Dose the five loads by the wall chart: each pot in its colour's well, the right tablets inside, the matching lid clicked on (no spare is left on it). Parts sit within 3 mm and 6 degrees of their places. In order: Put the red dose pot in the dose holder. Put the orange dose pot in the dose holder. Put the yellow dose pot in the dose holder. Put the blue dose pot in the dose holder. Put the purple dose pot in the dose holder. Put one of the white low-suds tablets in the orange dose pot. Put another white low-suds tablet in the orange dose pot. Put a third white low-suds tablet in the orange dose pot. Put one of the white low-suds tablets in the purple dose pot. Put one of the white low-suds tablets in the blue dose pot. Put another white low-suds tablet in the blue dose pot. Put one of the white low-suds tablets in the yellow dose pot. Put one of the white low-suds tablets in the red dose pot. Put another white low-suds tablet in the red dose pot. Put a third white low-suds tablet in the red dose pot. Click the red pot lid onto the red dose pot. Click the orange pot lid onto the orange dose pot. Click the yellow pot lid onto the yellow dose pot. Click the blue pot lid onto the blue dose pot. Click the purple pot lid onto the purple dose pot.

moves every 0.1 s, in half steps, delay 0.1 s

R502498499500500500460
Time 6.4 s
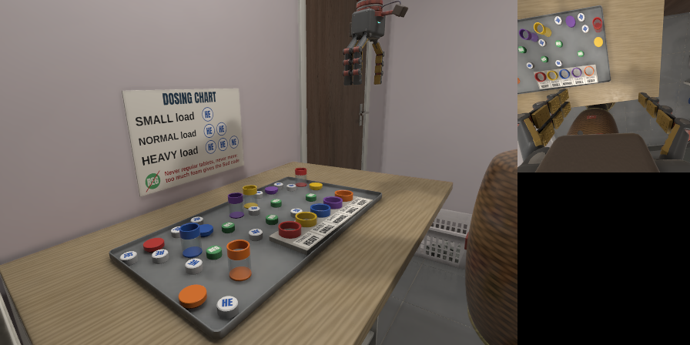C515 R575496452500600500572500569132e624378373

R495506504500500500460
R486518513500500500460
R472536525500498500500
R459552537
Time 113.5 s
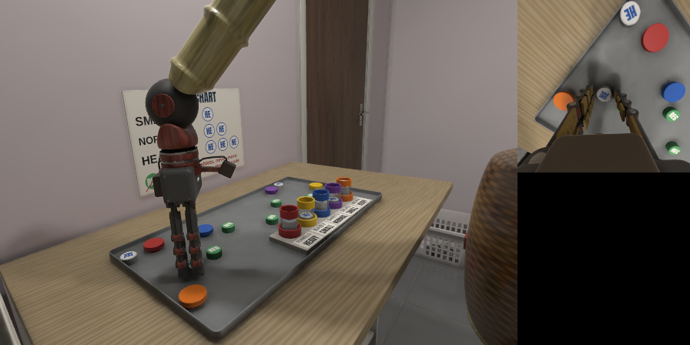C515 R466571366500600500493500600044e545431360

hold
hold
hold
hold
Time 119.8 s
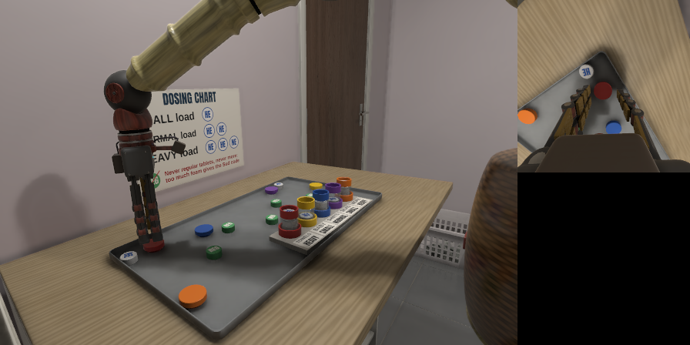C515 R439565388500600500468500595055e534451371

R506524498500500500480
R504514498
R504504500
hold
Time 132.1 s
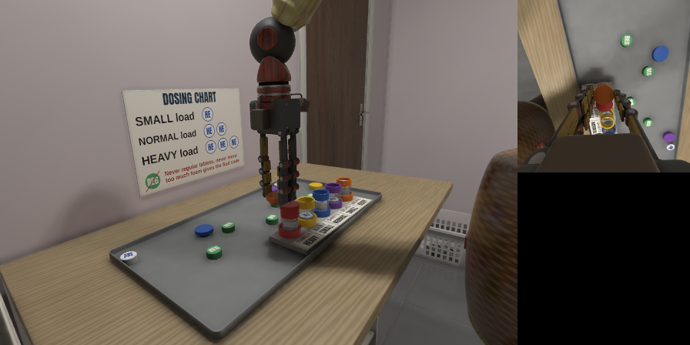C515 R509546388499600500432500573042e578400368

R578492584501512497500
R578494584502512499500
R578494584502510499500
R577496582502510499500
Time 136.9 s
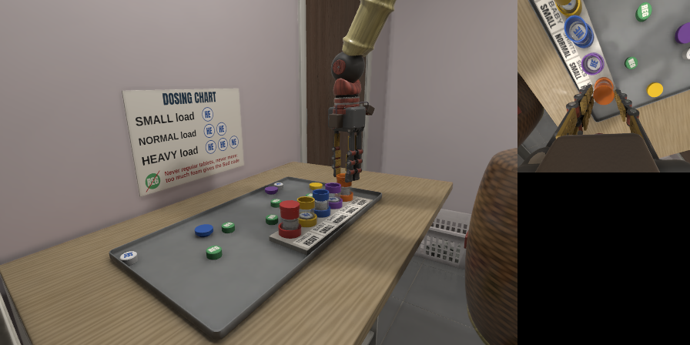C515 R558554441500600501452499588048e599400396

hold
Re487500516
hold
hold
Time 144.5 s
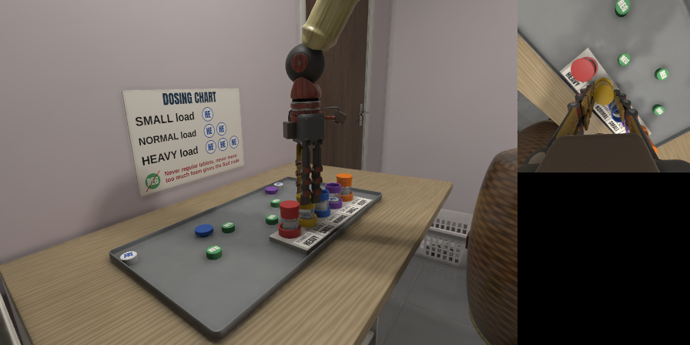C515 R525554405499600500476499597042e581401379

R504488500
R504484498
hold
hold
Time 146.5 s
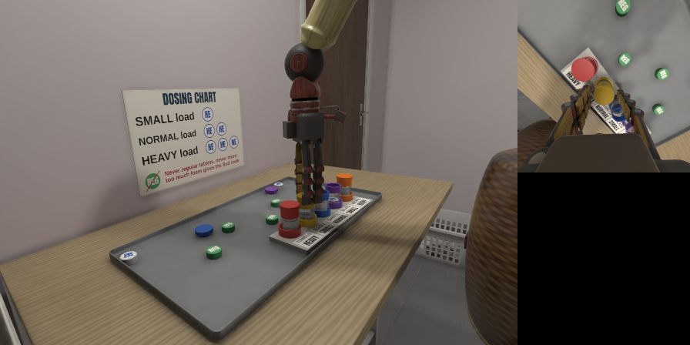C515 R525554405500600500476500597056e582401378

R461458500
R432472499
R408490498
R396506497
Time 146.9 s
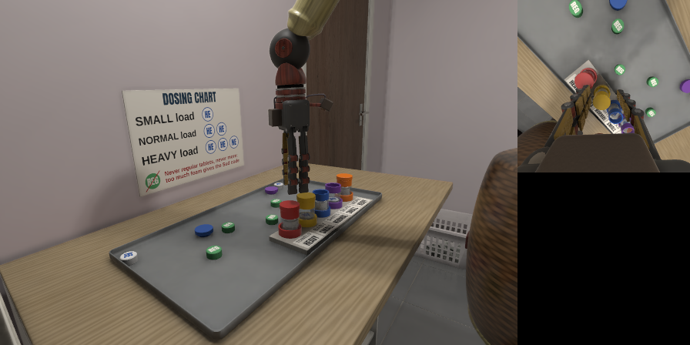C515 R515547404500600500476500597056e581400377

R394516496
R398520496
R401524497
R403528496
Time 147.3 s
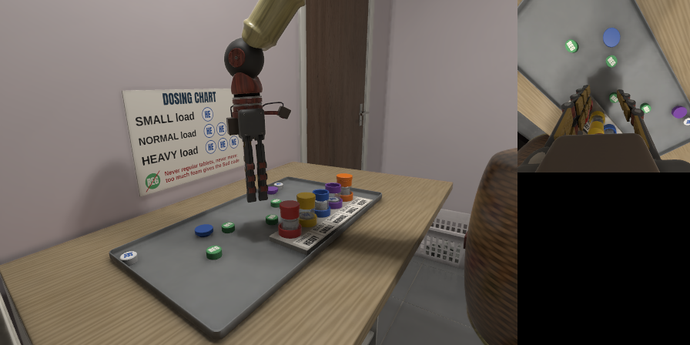C515 R492551404501600500476500597056e567409378

R401532497
R405536497
R419536498
R436532497
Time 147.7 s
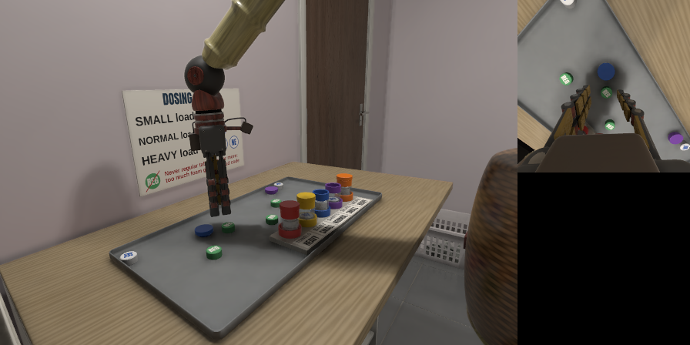C515 R472559403501600500476500597056e553424379

R462524499
R482516499
R496506500
hold
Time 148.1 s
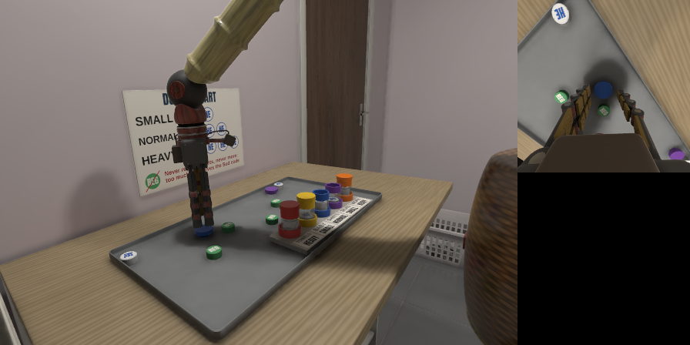C515 R464564403501600500476500597056e546433379

hold
hold
hold
R504510500
R506522499
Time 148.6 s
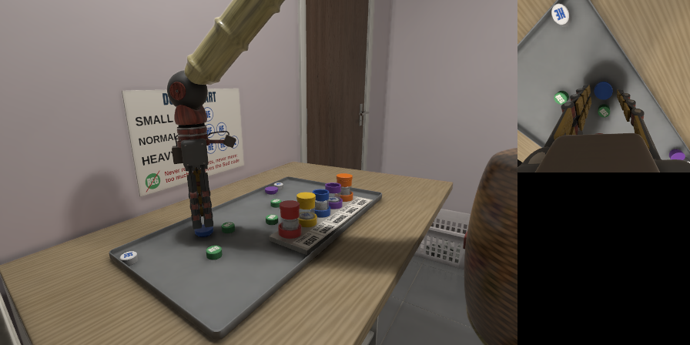C515 R464564403500600500476500597056e546433379

R506528499
R502520499501500502479
R504512498
R504504498
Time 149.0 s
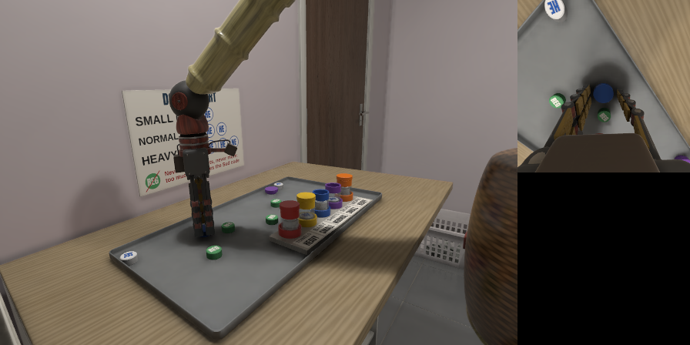C515 R464570403500600500476500597056e545436379

hold
R503498501
hold
hold
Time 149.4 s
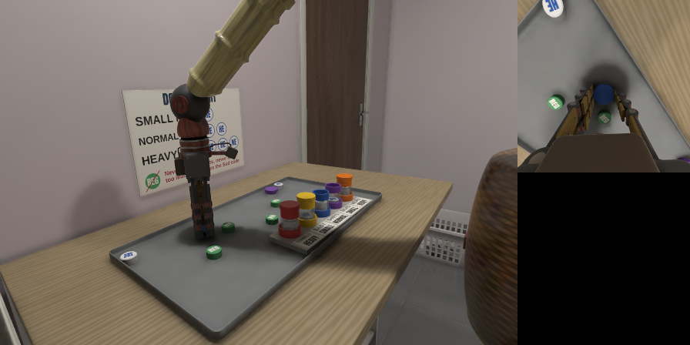C515 R464571403500600500476500597043e545437379

hold
hold
R507478501500500500490
R514458503
R538438508
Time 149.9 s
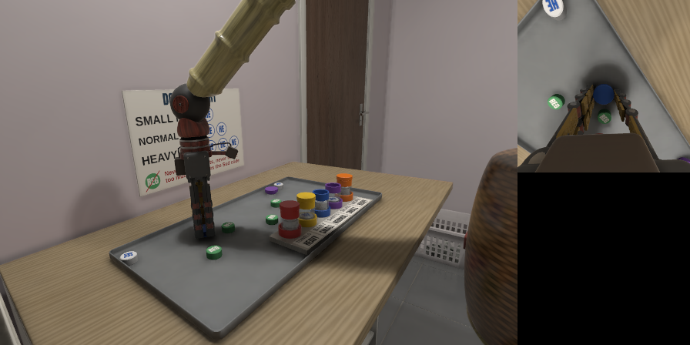C515 R464570403500600500476500597042e545436379

R568434512
R590438518
R600446520
R605456520
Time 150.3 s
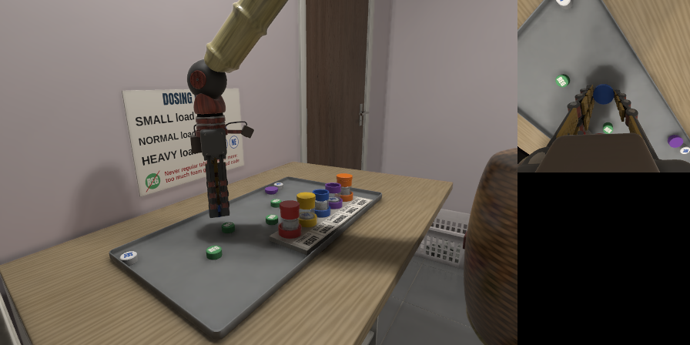C515 R476558405499600501476499597042e555422380

R605462522
R607468521
R607472521
R610476522
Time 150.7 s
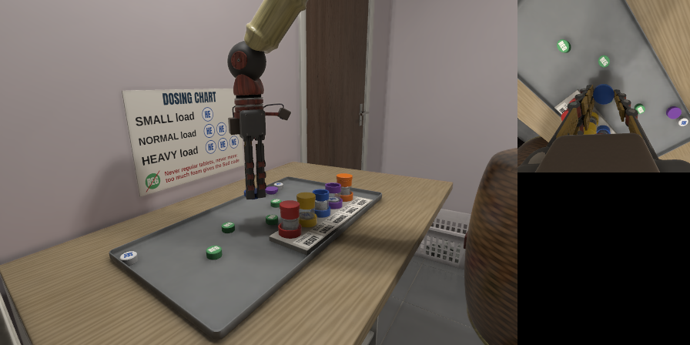C515 R497550410499600500476499597042e569409380

R612478522
R612484522
R607490521
R595502518
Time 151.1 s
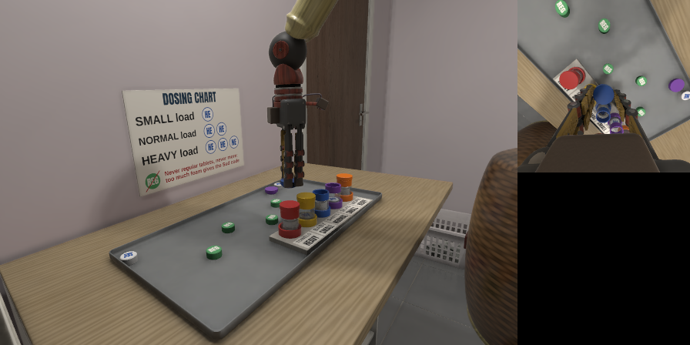C515 R519546414499600500476499597042e583400381

R576510515
R550516509
R527514506
R510508502
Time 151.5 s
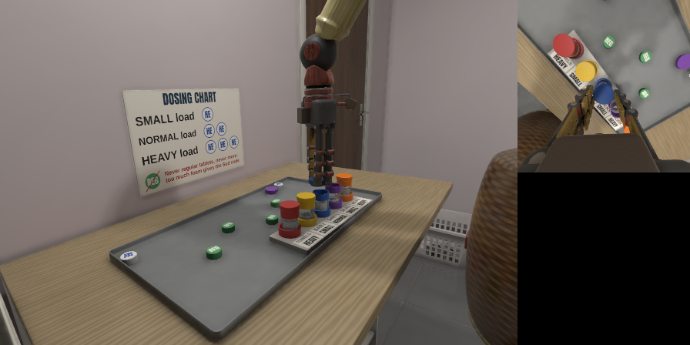C515 R535549417499600500476500597042e590397382

hold
hold
hold
hold
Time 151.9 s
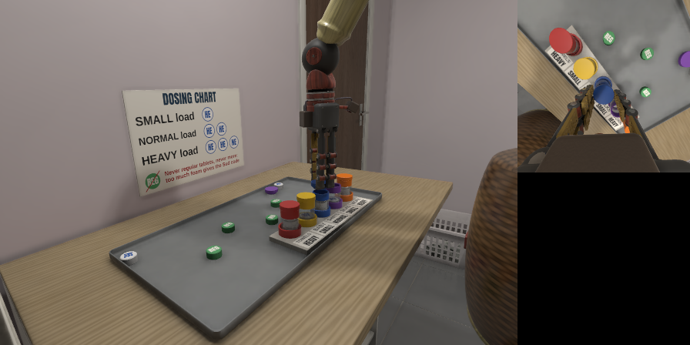C515 R536550417500600500476500597042e590398383

R504506500
R506514498
R506516498
R504512498
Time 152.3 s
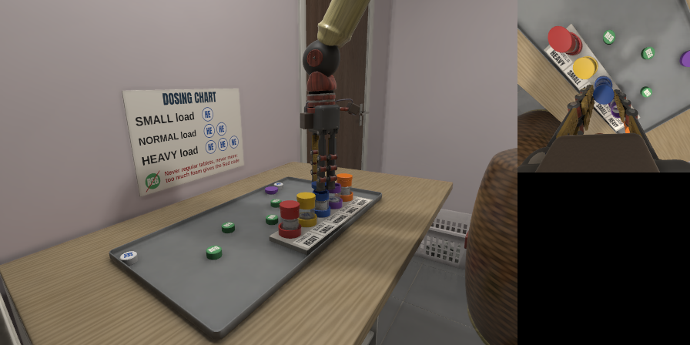C515 R536552417500600500476500597042e589398383

R504512500
R506512499
R506514498
R506520498
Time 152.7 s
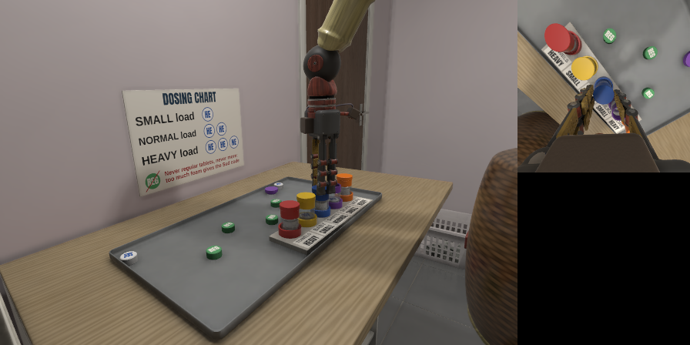C515 R537554417500600500476500597042e588399384

R507522497
hold
R507522497
hold
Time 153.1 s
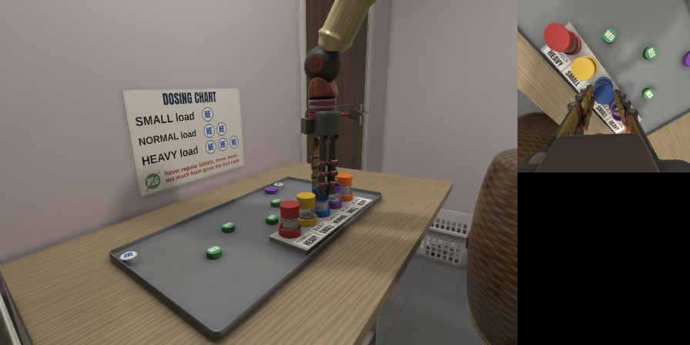C515 R537554417499600501476499597042e588400384

hold
hold
R506504498
R504492500
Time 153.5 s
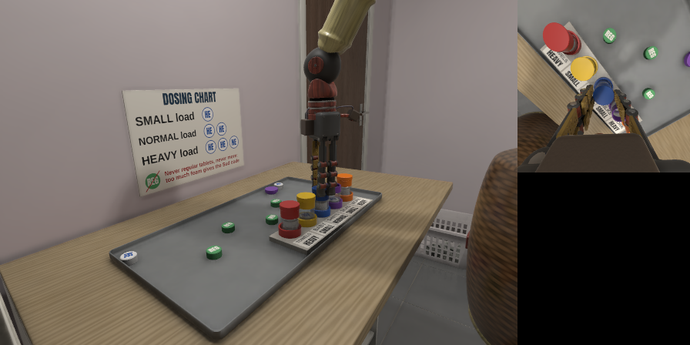C515 R536555417499600501476499597042e587400385

R504486500
R504482500
hold
R504492498
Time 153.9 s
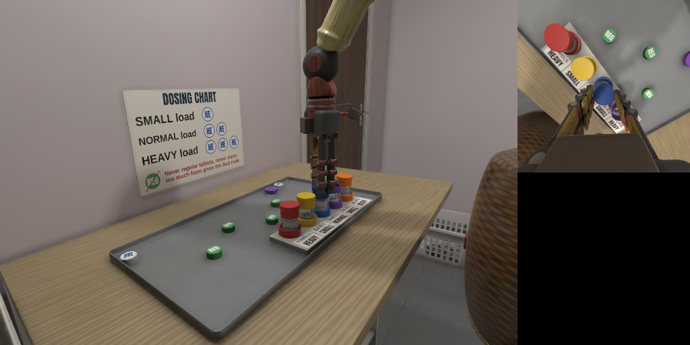C515 R536553417500600500476500597042e589399384

hold
hold
R504500500
R504504500500500500514
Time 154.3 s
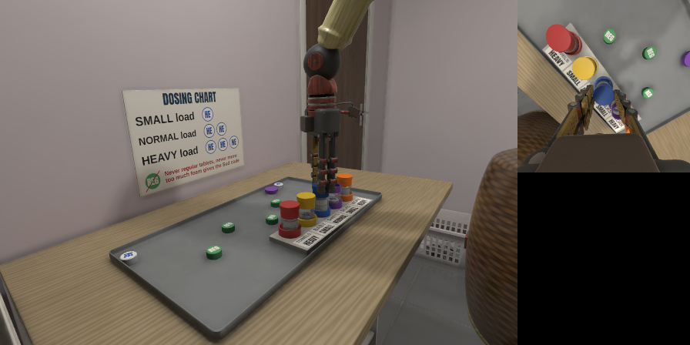C515 R536553417500600500476500597042e589399384

R504504500
Re482504510
R504498498
hold
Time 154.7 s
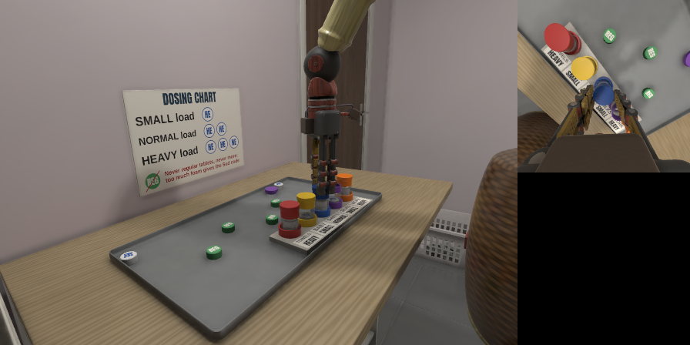C515 R537554417499600500476499597042e588399384

hold
hold
hold
hold
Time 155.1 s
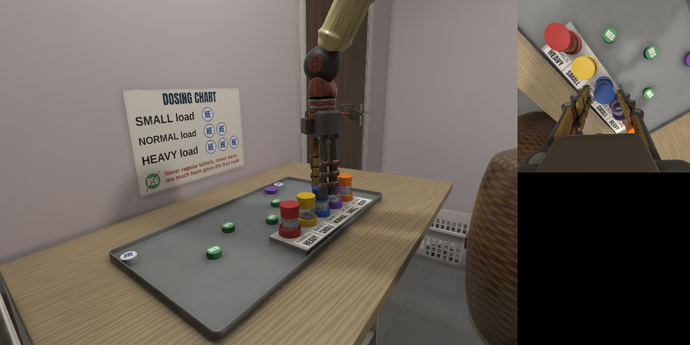C515 R537554417500600500476500597056e588399384

R500480504
R495464513500500500495
R481462541500504500500
R468478566500506500500
R455494587500508500500
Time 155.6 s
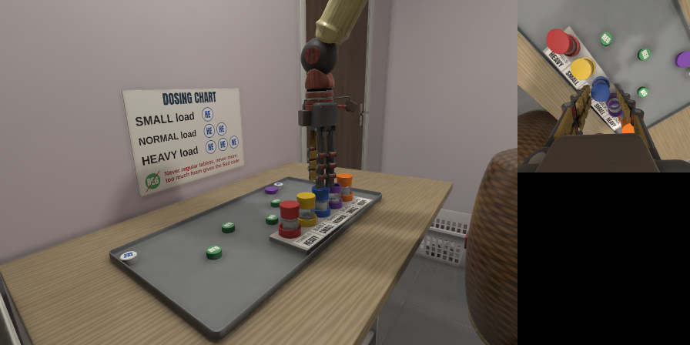C515 R535549420500600501477499597056e589398384

R450504596500508500500
R450510596501510502500
R451514593501510502500
R454518591503508501500
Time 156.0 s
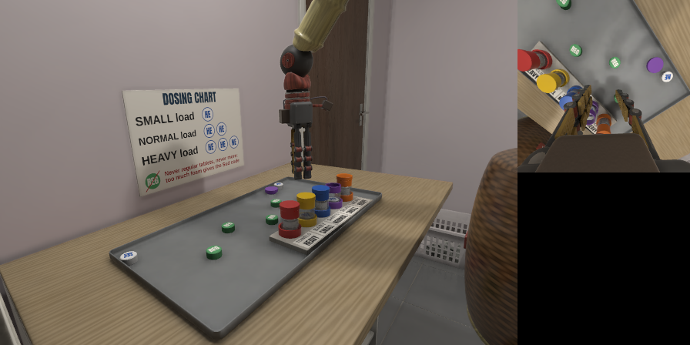C515 R524550440500600499483501599051e582405395

R454522591503508501500
R454528590503508501500
R455534587503508501500
R462536573503508501500
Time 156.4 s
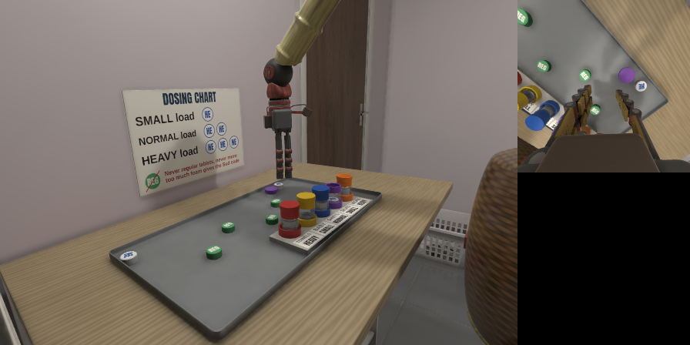C515 R514555459501600499489501599051e574417407

R472536556
R484528533502502504500
R496520515
R502508504
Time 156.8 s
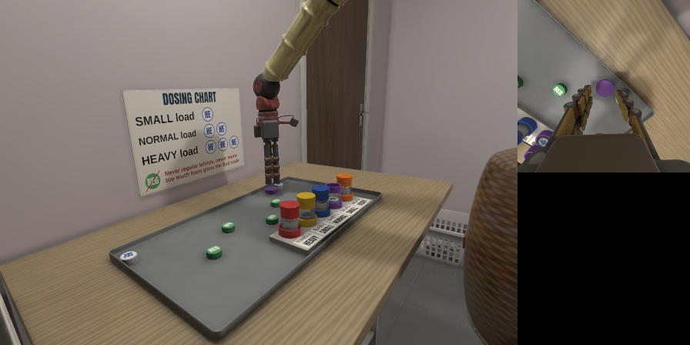C515 R507563471501600499493501600051e569429415

hold
hold
hold
R502510499
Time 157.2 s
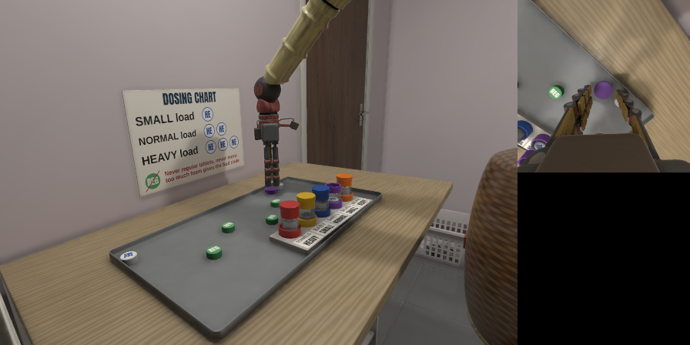C515 R507564472500600500493500600051e569430415

R501522497
R503530497
R504524498500502500485
R504514498
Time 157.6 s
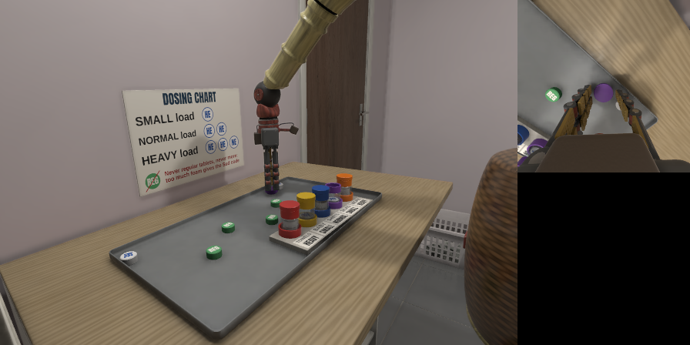C515 R507569471500600500493500600051e568433416

R504504498
hold
hold
R503498501
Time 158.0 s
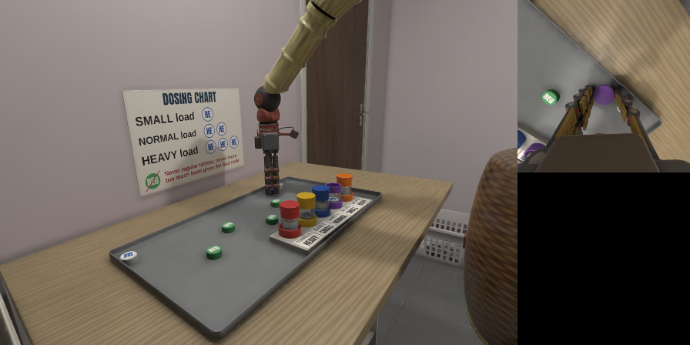C515 R507571471500600500494500600044e567434417

hold
hold
R503498501500500500490
hold
hold
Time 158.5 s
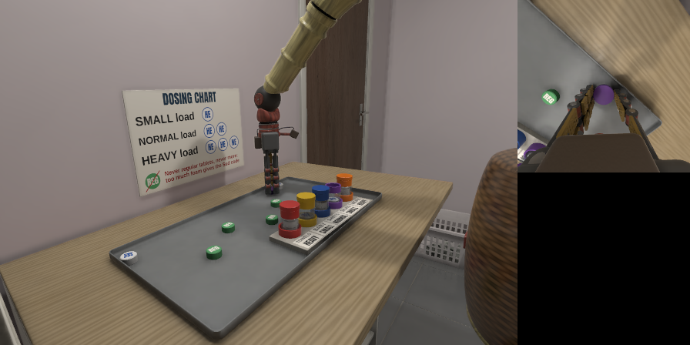C515 R507571471500600500494500600042e567434417

R505480496
R511464491500498500500
R528448473501496502500
R547446453500494500500
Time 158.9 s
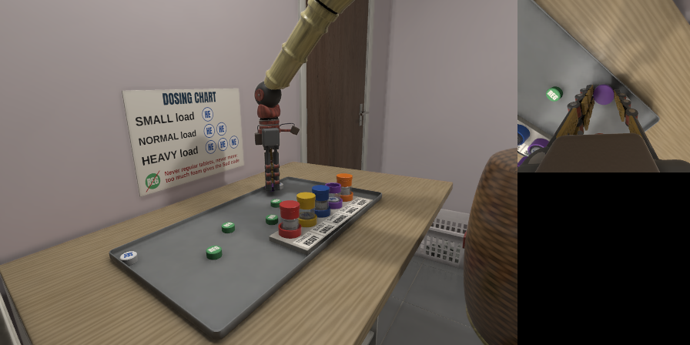C515 R508567470500600500493500600042e568431416

R561446439500492500500
R567452434499492498500
R568460431499492498500
R568464431499492498500
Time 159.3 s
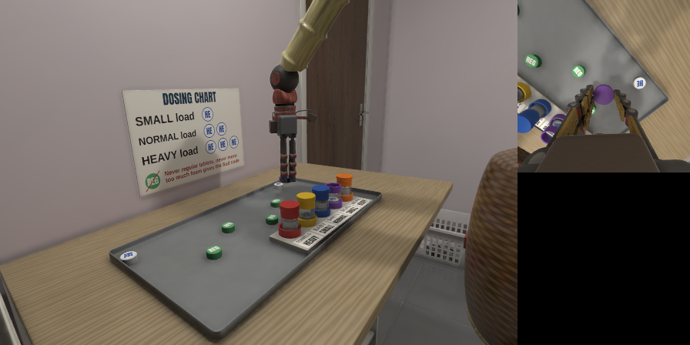C515 R520557457499600501488499599042e577417407

R570468431497492499500
R571470428497492499500
R571474428497492499500
R568478431499492498500
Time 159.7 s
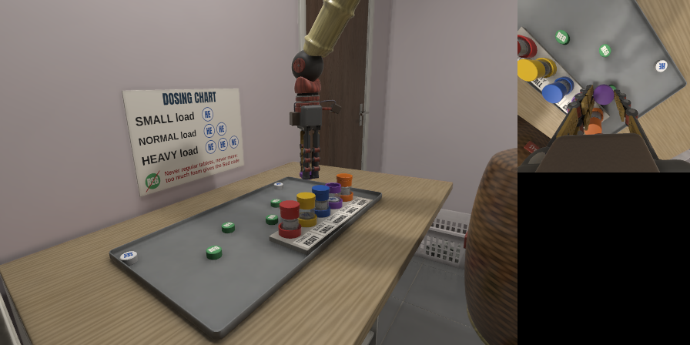C515 R534551443499600501482499598042e586405398

R562484441499492498500
R549492453499494498500
R532500469497496499500
R519506483
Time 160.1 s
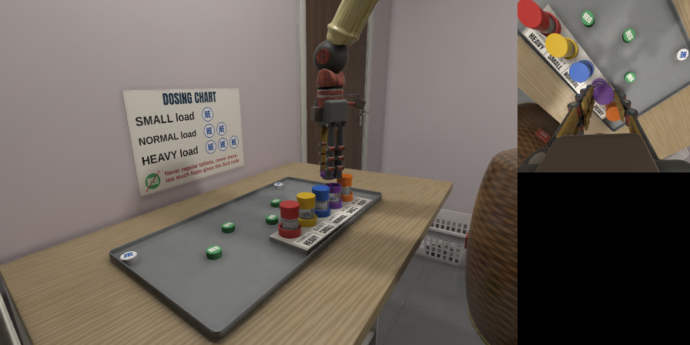C515 R546549431500600501477499597042e594397389

R508504494
R506500498
hold
hold
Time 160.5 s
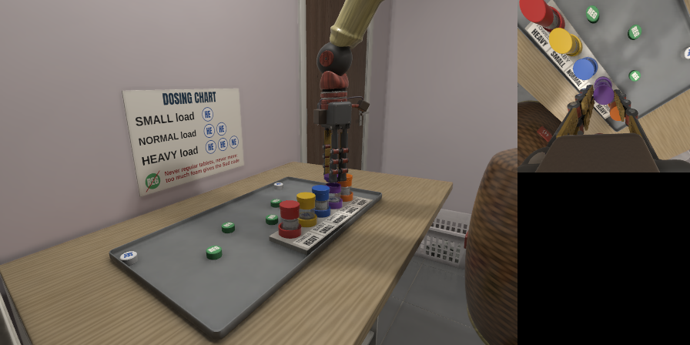C515 R547550430500600500476500597042e595397389

hold
hold
R504504498
R506512498
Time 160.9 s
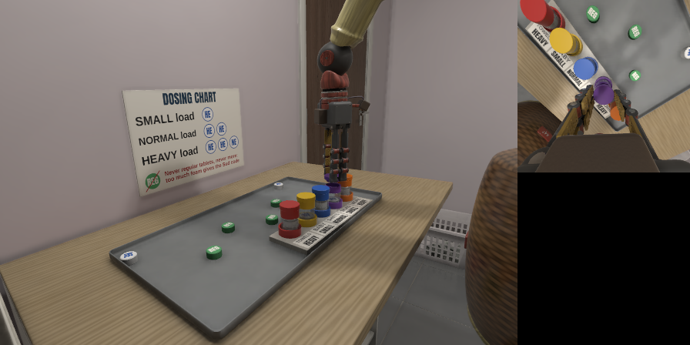C515 R547550429500600500476500597042e595397389

R506516498
R502514499
R502512499
R506512498
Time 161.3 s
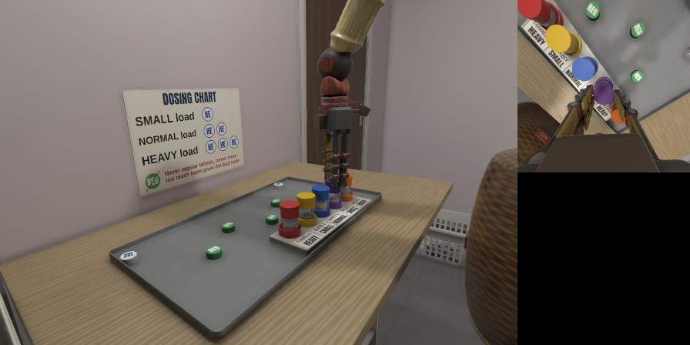C515 R547554429500600500477500597042e594399390

R507512497
R507518497
R506518498
R507520497
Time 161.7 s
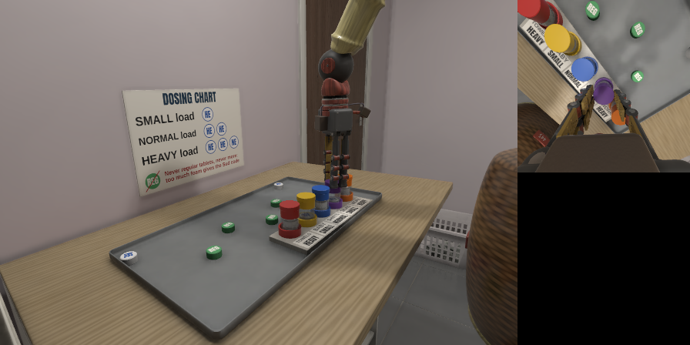C515 R547554429499600500477500597042e593399391

R507520497
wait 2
R506506498
R504494498
R504488498
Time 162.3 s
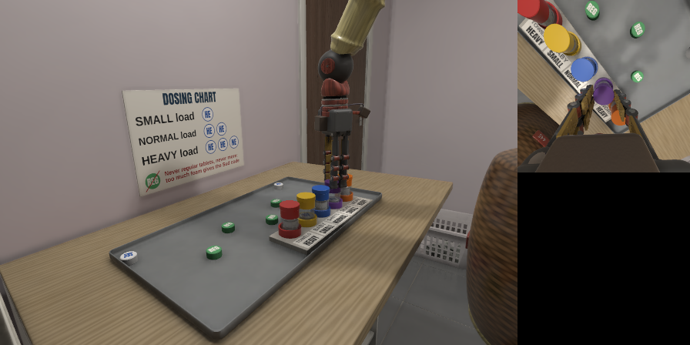C515 R547554429500600500477500597042e593400391

R506484498
hold
hold
R503496501
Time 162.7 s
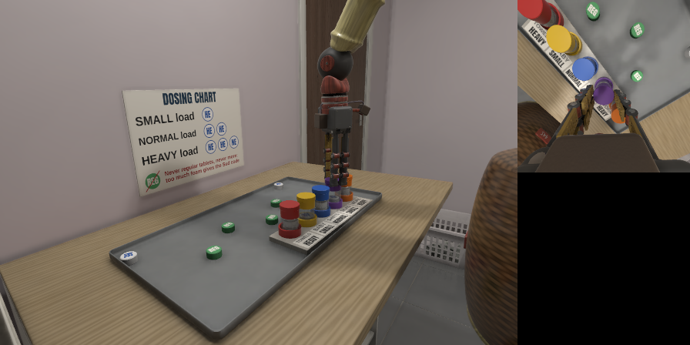C515 R547553429500600500477500597042e594398390

hold
hold
R502500499
R502504499500500500514
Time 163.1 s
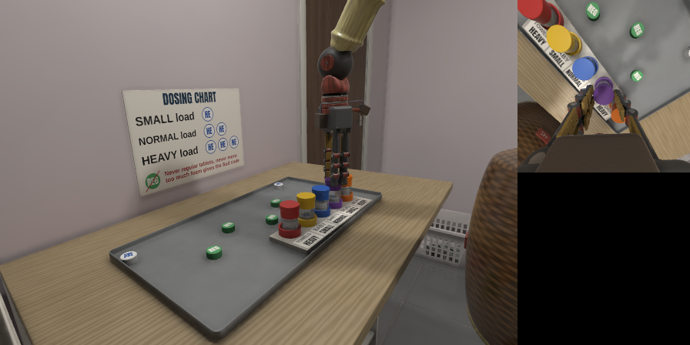C515 R547553429500600500477500597042e594398390

R502504499
R503502501
hold
hold
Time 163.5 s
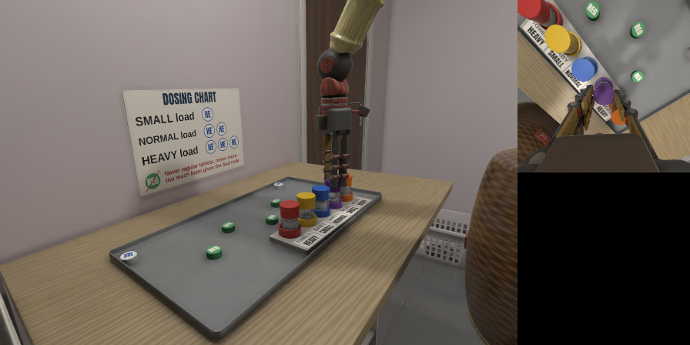C515 R547554429500600500476500597043e593399390

hold
hold
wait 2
R506482498
R508464494500500500534
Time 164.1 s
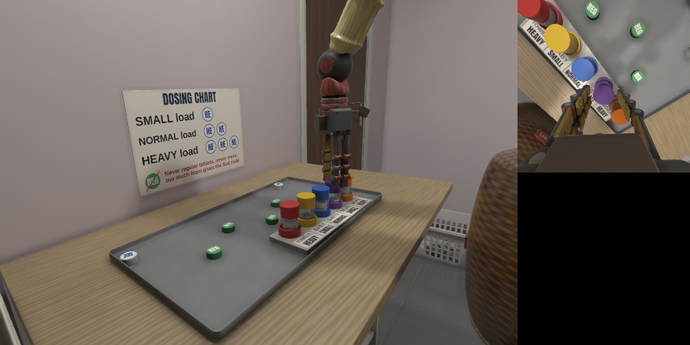C515 R547554429500600500477500597056e593399390

R523446483
R539438470
R554436457
R560438452
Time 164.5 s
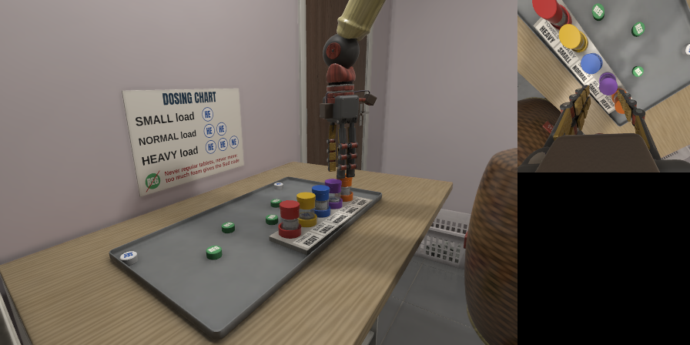C515 R551545426500600500476500597062e601393384

R561444450
R560452452
R554462457
R546472465
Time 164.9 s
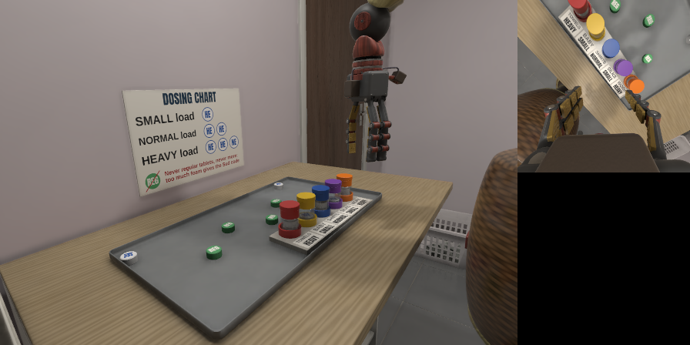C515 R563534416499600501476499597090e615384372

R531484476
R520494485
R510498493
hold
